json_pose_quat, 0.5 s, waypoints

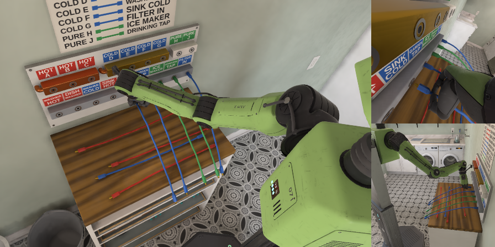R 501 -495 1016, 31 -4 -95, -77 -59 -23, 0, tips 17 37 107, 19 53 109, 7 45 62, -10 44 56. Base. Camera 362 231 1904, -6 -60 -80, -99 -7 13
{"arm": {"position": [0.501, -0.495, 1.016], "rotation": [0.053, -0.880, 0.449, -0.148], "gripper": 0.000, "thumb": [0.017, 0.037, 0.107], "index": [0.019, 0.053, 0.109], "middle": [0.007, 0.045, 0.062], "ring": [-0.010, 0.044, 0.056]}, "base": [0.000, 0.000, 0.000]}

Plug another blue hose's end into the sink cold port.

{"arm": {"position": [0.503, -0.501, 1.016], "thumb": [0.019, 0.051, 0.099], "index": [0.022, 0.039, 0.099]}}
